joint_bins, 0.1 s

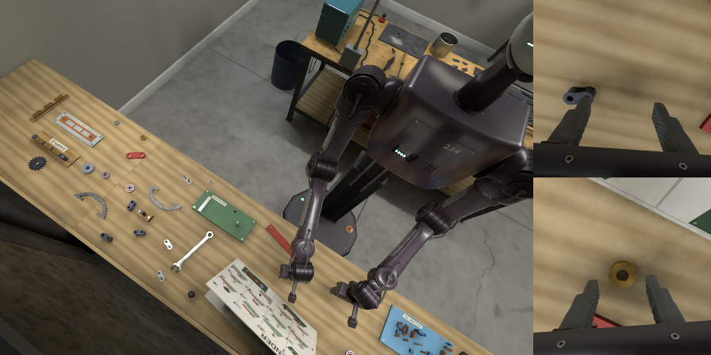R joints 19 -3 -20 56 -12 -74 10, 507 -76 842, 0 0 -100, 38 -93 0, 50. L joints 5 -1 -14 82 -4 -88 25, 466 120 900, 0 0 -100, 13 -99 0, 66. Torso joints 942. Base. Camera 701 -214 1967, -41 -14 -90, -54 83 11

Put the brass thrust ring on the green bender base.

129 128 127 124 129 131 128 116 128 128 128 128 128 128 128 153 128 128 128 128
